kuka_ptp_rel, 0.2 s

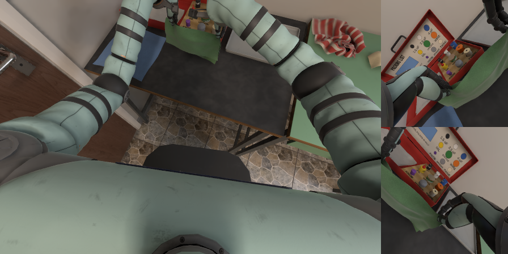R joints 69 18 -47 80 61 -115 107, 594 -21 138, 0 0 -100, 97 -23 0, 0, tips 14 38 103, 19 47 104, 3 42 103. L joints 52 14 -6 81 50 -104 39, 635 154 139, 0 0 -100, -97 23 0, 0, tips 10 -38 103, 19 -43 106, 4 -53 104. Torso joints 252. Base. Head 8 66. Camera 110 9 548, 29 6 -95, 14 -99 -2

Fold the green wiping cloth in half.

R: PTP_REL {A1 -1.24, A2 -0.03, A3 -0.53, A4 1.30, A5 -0.63, A6 -0.27, A7 0.97}
L: PTP_REL {A1 -1.81, A2 -0.04, A3 -0.27, A4 1.68, A5 -0.32, A6 0.24, A7 0.05}
